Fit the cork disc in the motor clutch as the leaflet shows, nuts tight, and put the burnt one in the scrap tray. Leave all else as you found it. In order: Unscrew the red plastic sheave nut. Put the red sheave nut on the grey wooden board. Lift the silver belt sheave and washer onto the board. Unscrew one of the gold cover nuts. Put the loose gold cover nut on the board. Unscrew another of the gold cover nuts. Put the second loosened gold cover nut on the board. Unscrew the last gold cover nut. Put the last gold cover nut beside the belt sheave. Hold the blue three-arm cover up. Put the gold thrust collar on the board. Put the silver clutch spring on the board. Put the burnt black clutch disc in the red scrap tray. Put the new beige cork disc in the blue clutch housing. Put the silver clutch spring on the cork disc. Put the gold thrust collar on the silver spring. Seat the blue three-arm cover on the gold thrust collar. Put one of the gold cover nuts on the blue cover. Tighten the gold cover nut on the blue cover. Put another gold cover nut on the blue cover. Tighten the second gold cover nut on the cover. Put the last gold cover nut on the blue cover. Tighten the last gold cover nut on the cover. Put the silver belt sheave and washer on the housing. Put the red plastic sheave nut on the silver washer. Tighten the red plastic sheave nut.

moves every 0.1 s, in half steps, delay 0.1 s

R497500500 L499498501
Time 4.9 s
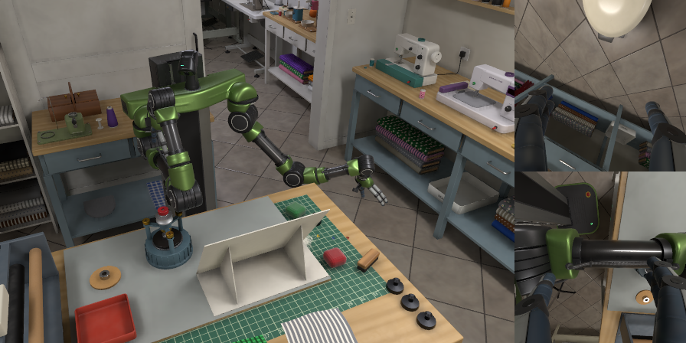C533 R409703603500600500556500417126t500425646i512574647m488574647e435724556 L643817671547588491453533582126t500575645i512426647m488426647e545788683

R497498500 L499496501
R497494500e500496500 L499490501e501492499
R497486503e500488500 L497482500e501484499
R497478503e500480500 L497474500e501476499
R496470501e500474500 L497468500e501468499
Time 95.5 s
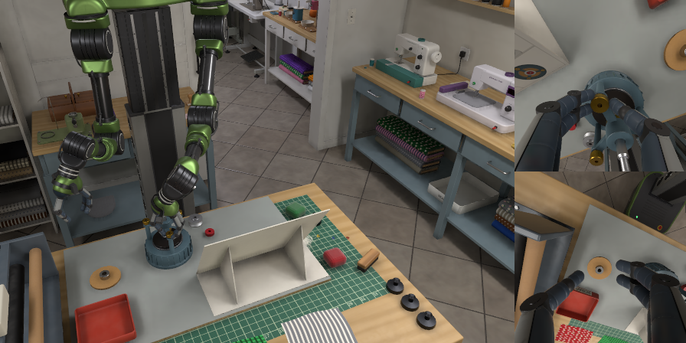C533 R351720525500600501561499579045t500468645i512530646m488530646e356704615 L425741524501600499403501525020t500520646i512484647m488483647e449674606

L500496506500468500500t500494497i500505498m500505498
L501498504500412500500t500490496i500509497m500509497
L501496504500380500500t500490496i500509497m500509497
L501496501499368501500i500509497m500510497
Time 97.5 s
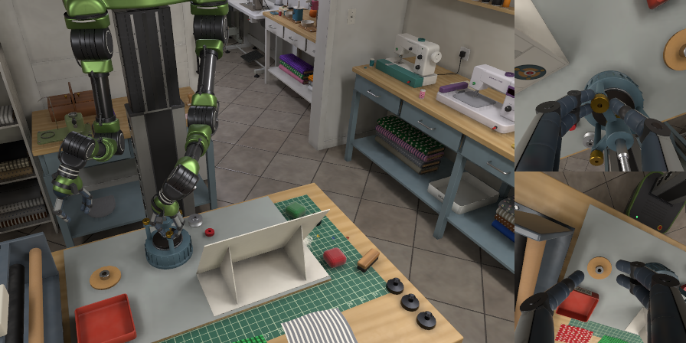C533 R351720525500600501561499579045t500468645i512530646m488530646e356704615 L425741524501600499403501525020t500521646i512484647m488483647e449674606

L500496506501468501500t500494498i500505498m500505498
L501498504500412500500t500490496i500509497m500508497
L503496503500378500500t500490496i500509497m500509497
L501496501500368500500t500489496i500509497m500510497
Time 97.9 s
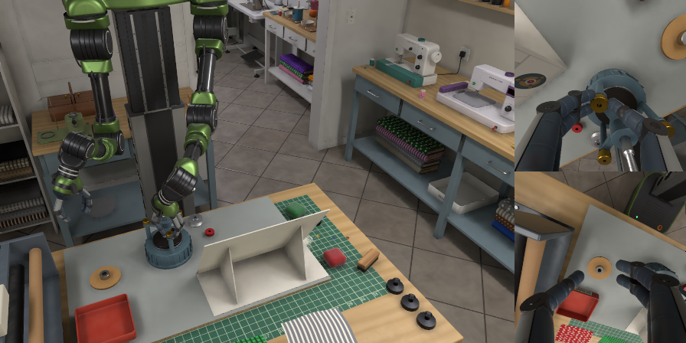C533 R351720525500600501561499579045t500468645i512530646m488530646e356704615 L425741524500600500402500520017t500518645i512485646m488484646e449675607

L501496501499364501500m500509497
L501496501499364501500
L501496501497364500500
L501496501497374500500t500492497i500506498m500506498
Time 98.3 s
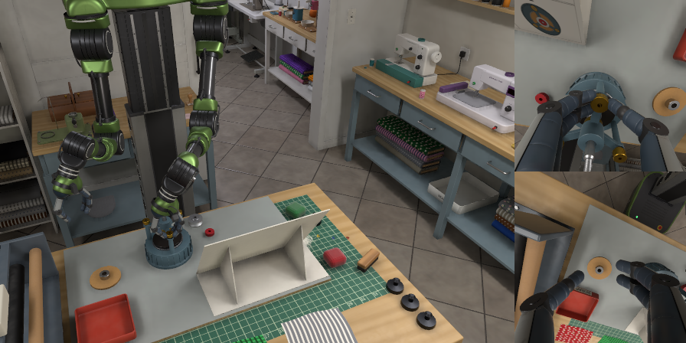C533 R351720525500600501561499579045t500468645i512530646m488530646e356704615 L425741524501600501419501441016t500518645i512486646m488485646e449687620

L501496501496414501500t500497499i500502499m500502499
L500496500496466501500t500501500i500499500m500499500
L500496503497534500500t500502500i500498500m500498500
L500498503499588499500t500503500i500497500m500497500
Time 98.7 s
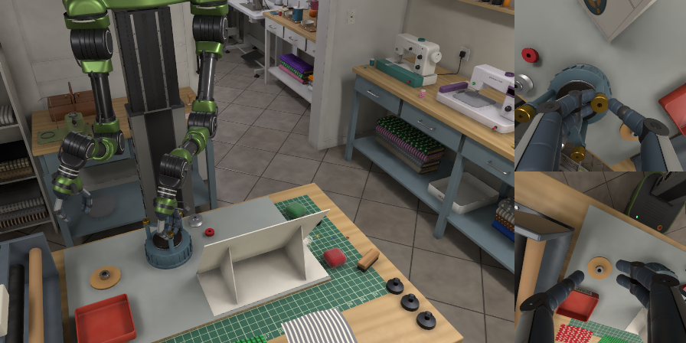C533 R351720525500600501561499579045t500468645i512530646m488530646e356704615 L425740524499600500463500407018t500519645i512485646m488484647e447690625

L500498503499620499500t500504500i500496500m500496500
L500498503500630500500t500505500i500494500m500495500
L500496503500632503500t500503500
L500496503500634503500t500496500i500505500m500505500
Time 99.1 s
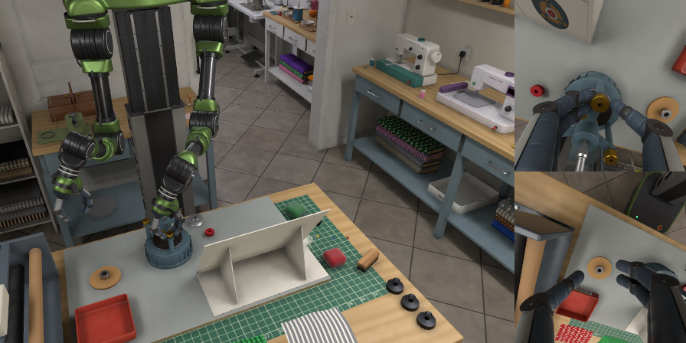C533 R351720525500600501561499579045t500468645i512530646m488530646e356704615 L425741524501600500416501446026t500523645i512480646m488480647e449687620

L500496503500634503500t500496500i500505500m500505500
L500496506501626501500t500496500i500505500m500505500
L500496506501588501500t500496500i500503500m500504500
L500496506501544501500t500496500
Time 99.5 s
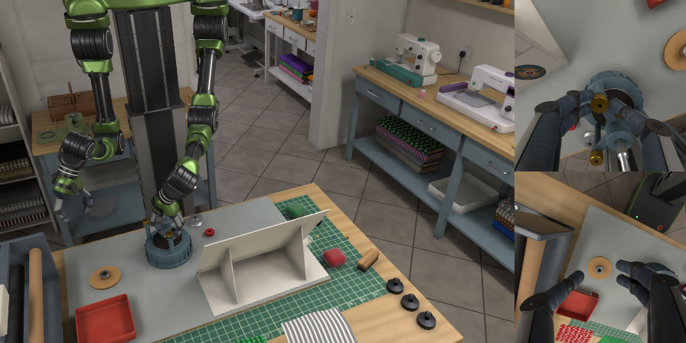C533 R351720525500600501561499579045t500468645i512530646m488530646e356704615 L425741524500600499403501525021t500521645i512483646m488483647e449674606

L500496506t500498500i500501500m500501500
Lt500497499i500504499m500504499
Lt500493497i500508497m500508497
L501498504500492500500t500491497i500509497m500509497
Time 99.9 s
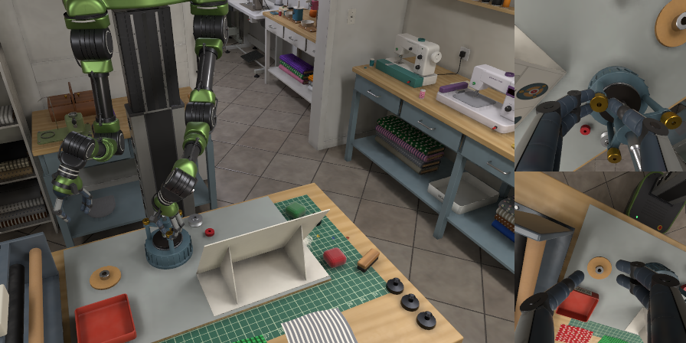C533 R351720525500600501561499579045t500468645i512530646m488530646e356704615 L425740524500600500410500543018t500519645i512484647m488483647e449670602

L500498503500454500500t500494497i500507497m500507497
L501498501500410500500
L501498501500378500500t500495498i500506498
L501496501499368501500t500493498i500506498
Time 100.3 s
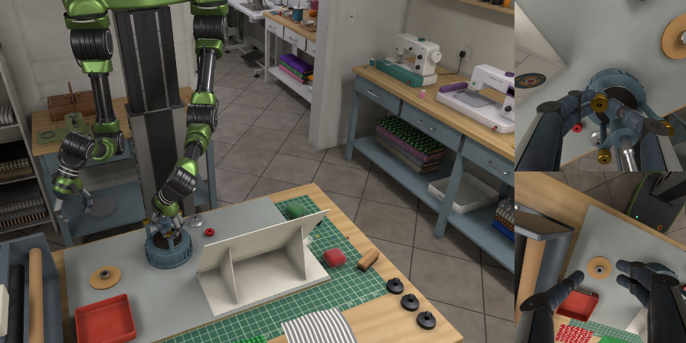C533 R351720525500600501561499579045t500468645i512530646m488530646e356704615 L425741524500600500402500520016t500518644i512485646m488485646e449675607

L501496501499366501500t500492498m500507498
L501496501499366501500t500490497i500507498
L501498501499366501500i500507497m500508497
L501498501497374500500t500492498i500506498m500506498
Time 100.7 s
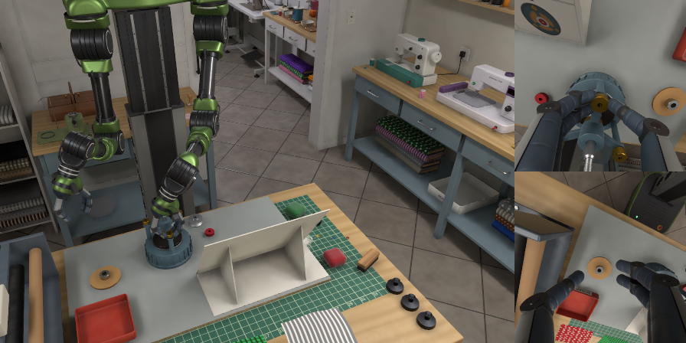C533 R351720525500600501561499579045t500468645i512530646m488530646e356704615 L425740524500600501419501441016t500518645i512485646m488485646e449687620

L501496501497414500500t500498499i500502499m500502499
L501496501497466500500t500501500i500499500m500499500
L501498501500534500500t500503500i500498500m500498500
L500498503500588500500t500504500i500497500m500497500
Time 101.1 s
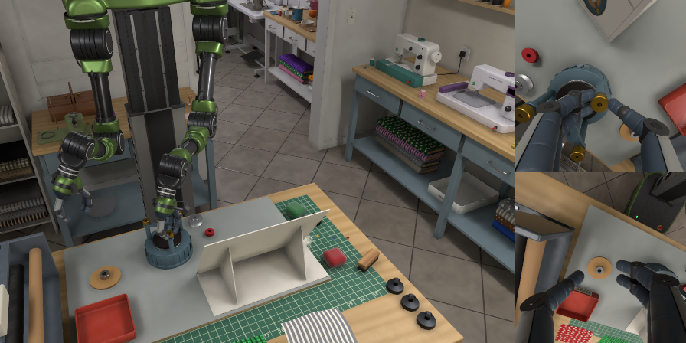C533 R351720525500600501561499579045t500468645i512530646m488530646e356704615 L425740524500600500464500407018t500519645i512484646m488484647e446690625

L500498503500620500500t500504500i500496500m500496500
L498498504499632501500t500502500i500495500m500495500
L498496504500634503500i500496500
L498496504500634503500t500497501i500504500m500505500
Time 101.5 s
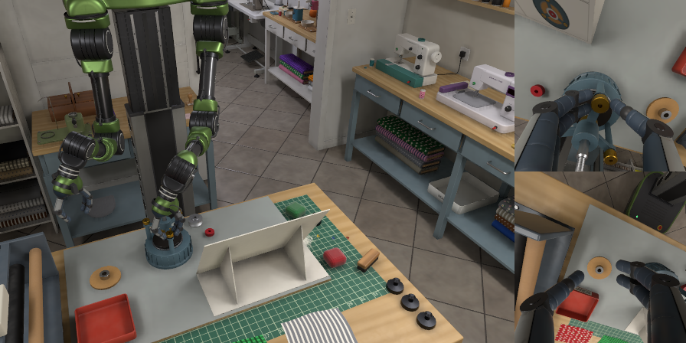C533 R351720525500600501561499579045t500468645i512530646m488530646e356704615 L425741524501600500416501446026t500523645i512480646m488480647e449687620

L498496504501634501500t500496501i500505500m500505500
L498496507501626501500t500496500m500505500
L498496507503588503500t500495500i500504500m500504500
L500496506503536503500t500496498i500502499m500503499
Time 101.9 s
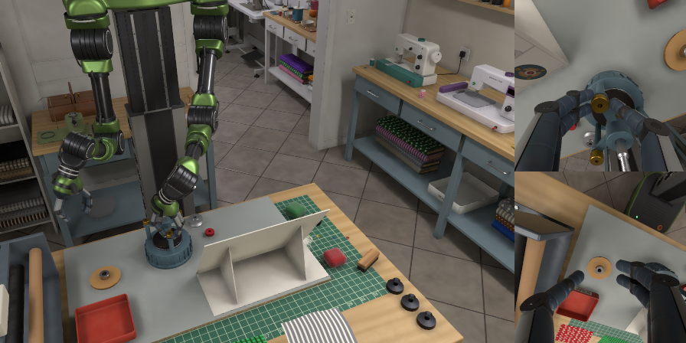C533 R351720525500600501561499579045t500468645i512530646m488530646e356704615 L425741524501600499403501525020t500520646i512483646m488483647e449674606

L501496504501468501500t500493497i500505498m500506497
L503498503500412500500t500490495i500508496m500509496
L501496501500380500500t500490496i500507497
L501496501500368500500t500490496i500507498m500509497
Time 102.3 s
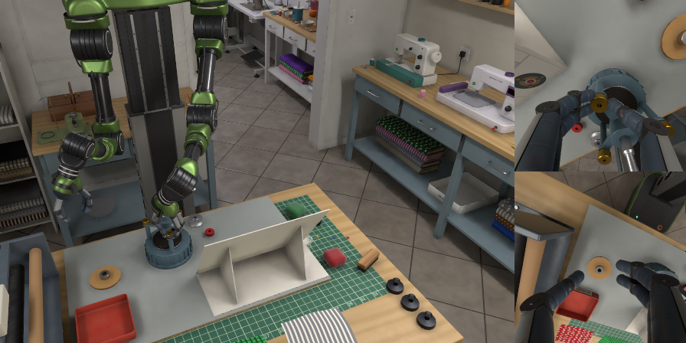C533 R351720525500600501561499579045t500468645i512530646m488530646e356704615 L425741524500600500402500520016t500518645i512485646m488484646e449675607

L501496501499364501500
L501496501497364500500
L501496501497364500500
L501496501497372500500t500492497i500505498m500506498
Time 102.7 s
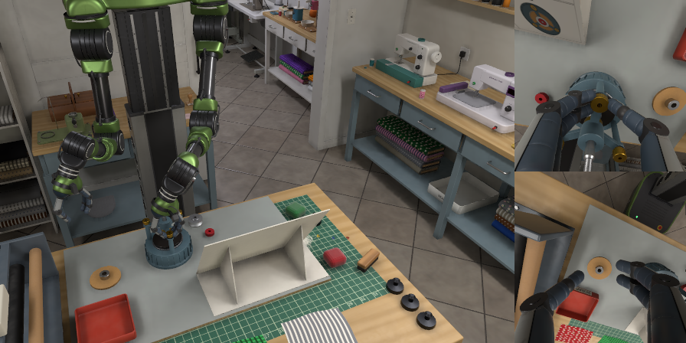C533 R351720525500600501561499579045t500468645i512530646m488530646e356704615 L425741524500600501419501441016t500518645i512485646m488485646e449687620

L501496501496414501500t500497499i500502499m500502499
L501496501497466500500t500501500i500499500m500499500
L500496503499536499500t500502500i500498500m500498500
L500496503499588499500t500503500i500497500m500497500
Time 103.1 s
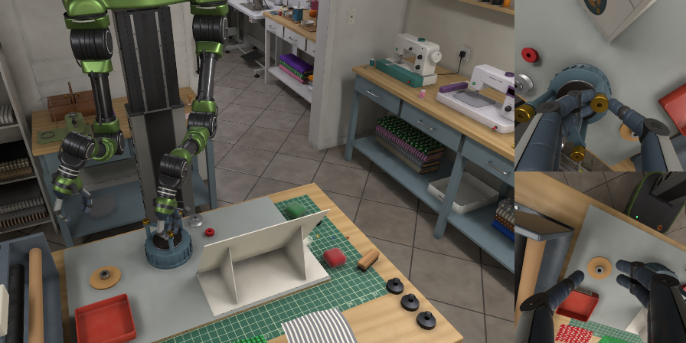C533 R351720525500600501561499579045t500468645i512530646m488530646e356704615 L425740524499600500464500407018t500519645i512485646m488484646e447690625

L500498503500620500500t500503500i500497500m500497500
L500498503499630501500t500503500
L500496503500634503500t500501500i500497500m500497500
L500496503500634503500t500497501i500503501m500504501
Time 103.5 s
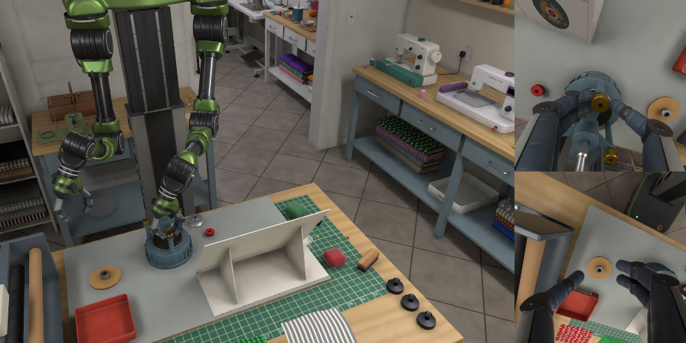C533 R351720525500600501561499579045t500468645i512530646m488530646e356704615 L425740524501600500416501446025t500523645i512481646m488481646e449687619

L500496503500634503500
L500496506501626501500t500496500i500504500m500505500
L500496506501586501500t500495500i500503500
L500496506501536501500t500495498i500504498m500504498
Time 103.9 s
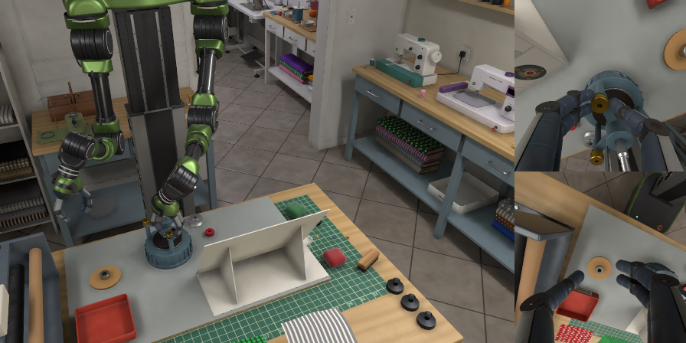C533 R351720525500600501561499579045t500468645i512530646m488530646e356704615 L425741524501600499403501525020t500520646i512483647m488484647e449674606

L501496504501468501500t500492497i500507498m500508497
L500498503500412500500t500491496i500508497m500510496
L501496501500378500500t500494497i500506498m500508497
L501496501500368500500i500505498
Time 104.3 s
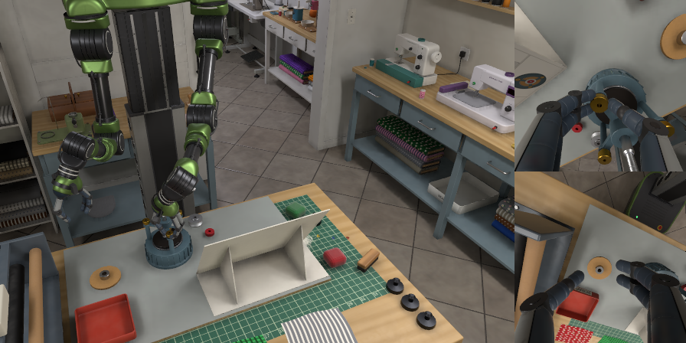C533 R351720525500600501561499579045t500468645i512530646m488530646e356704615 L425741524500600500402500520016t500518645i512485646m488484647e449675607

L501496501499366501500t500492497i500506498
L501496501499366501500t500490497m500508497
L501496501497366500500t500489497i500507498m500509497
L501496501497374500500t500492498i500505498m500507498
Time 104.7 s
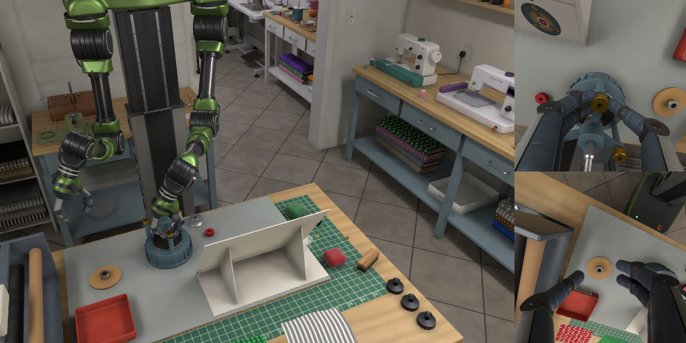C533 R351720525500600501561499579045t500468645i512530646m488530646e356704615 L425741524500600501419501441016t500518645i512486646m488485646e449687620

L501496501497414500500t500498499i500502499m500502499
L501496501499466501500t500501500i500499500m500499500
L500496503499534501500t500503500i500498500m500498500
L500498503500588500500t500504500i500497500m500497500
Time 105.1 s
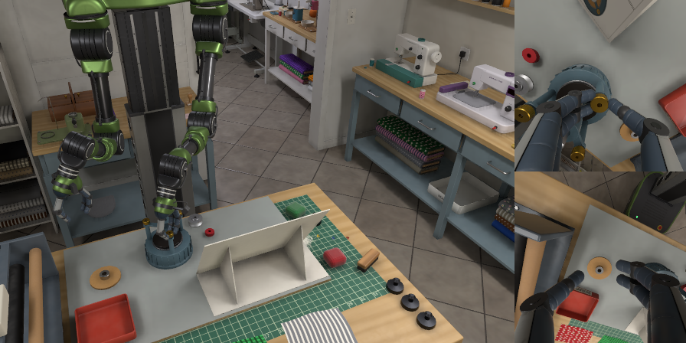C533 R351720525500600501561499579045t500468645i512530646m488530646e356704615 L425740524500600500464500407018t500519645i512485646m488483647e446690625

L498498504500620500500t500504500i500497500m500497500
L498498504499632501500t500502500i500495500m500495500
L498498504500634503500
L498498504500634503500t500497500i500504500m500506499
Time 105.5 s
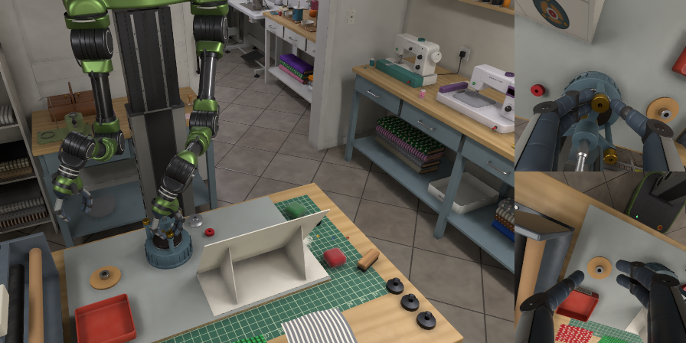C533 R351720525500600501561499579045t500468645i512530646m488530646e356704615 L425740524501600500416501446026t500523645i512481646m488480647e449687619

L498496504500634503500t500496500i500505500m500506499
L500496506501626501500m500505500
L500494506503588503500t500496500i500503500m500503500
L498494507503544503500t500499500i500501500m500499500
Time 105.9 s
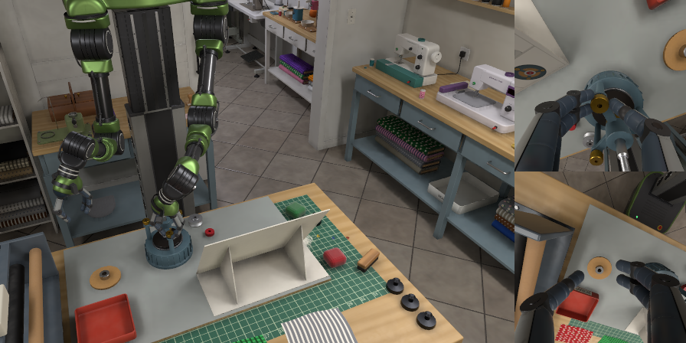C533 R351720525500600501561499579045t500468645i512530646m488530646e356704615 L425741524501600499403501525020t500520645i512484646m488483646e449675606

L501496507501514501500t500496499i500503499m500504499
Lt500492497i500507497m500508497
Li500508497m500509497
L501498504500492500500t500495498i500506498m500506498
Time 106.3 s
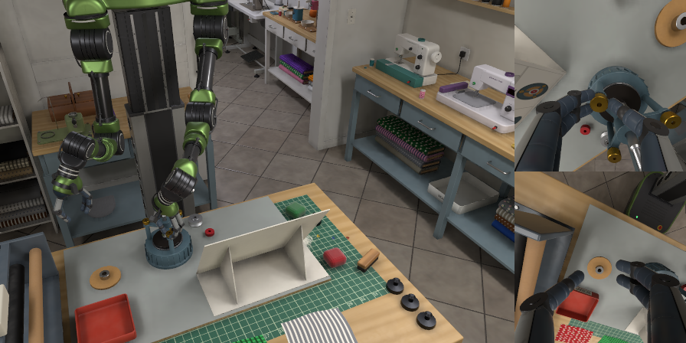C533 R351720525500600501561499579045t500468645i512530646m488530646e356704615 L425740524499600500410500543017t500518645i512484646m488484647e449670602

L500498503500454500500t500494498i500507498m500506498
L500498503500410500500t500495498i500506498m500505498
L501498501500378500500i500505498
L501496501500368500500t500493498i500506498m500506498
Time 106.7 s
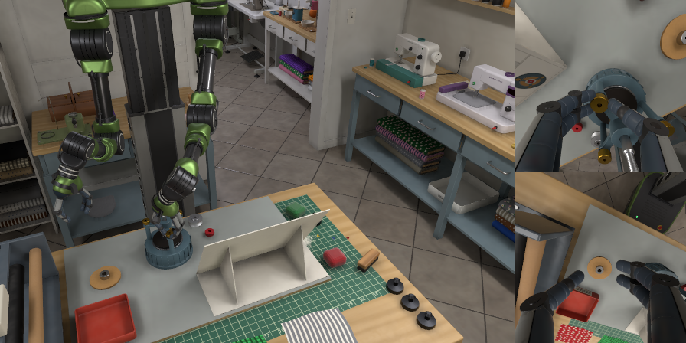C533 R351720525500600501561499579045t500468645i512530646m488530646e356704615 L425740524500600500402500520016t500518645i512485646m488484646e449675607

L501496501499366501500t500492497m500507498
L501498501497366500500t500491496i500507497m500508497
L501498501497364500500
L501496501497372500500t500492498i500506498m500506498
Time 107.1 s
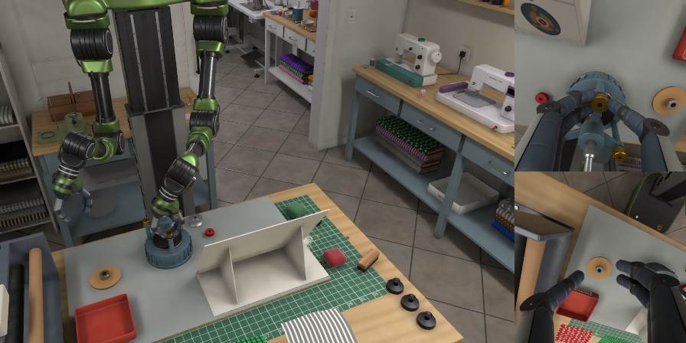C533 R351720525500600501561499579045t500468645i512530646m488530646e356704615 L425740524500600501419501441016t500518644i512485646m488485646e449687620

L500496500497414500500t500497500i500502500m500502500
L500496500497468500500t500501500i500499500m500499500
L501498501499536499500t500502500i500498500m500498500
L500498503499588499500t500504500i500497500m500497500
